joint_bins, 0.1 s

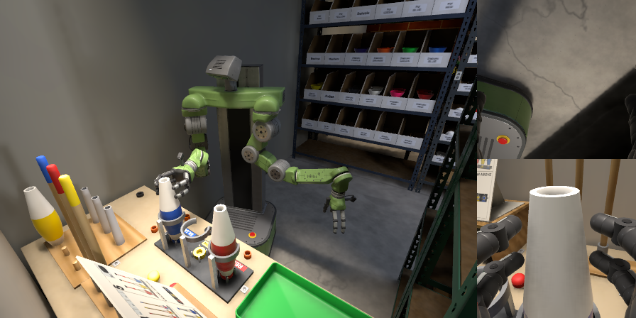R joints -28 -29 70 93 -22 -59 132, 597 -57 857, 100 0 -1, 0 -100 0, 56, tips 18 -36 146, 18 36 146, -18 38 146, -18 -39 146. L joints 74 -28 82 54 128 137 -106, 187 561 513, 0 0 -100, 94 33 0, 126, tips 18 74 147, 18 -74 147, -18 -74 147, -18 74 147. Torso joints 342. Base. Camera 1194 445 1341, -84 -31 -45, -32 95 -5

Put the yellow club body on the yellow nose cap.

124 120 128 137 125 124 131 123 128 127 128 128 129 128 128 129 128 128 127 128 128 128 128 128 128 128 128 255 128 128 128 128 128 128 128 128 128 128 128 128 128 128 128 128
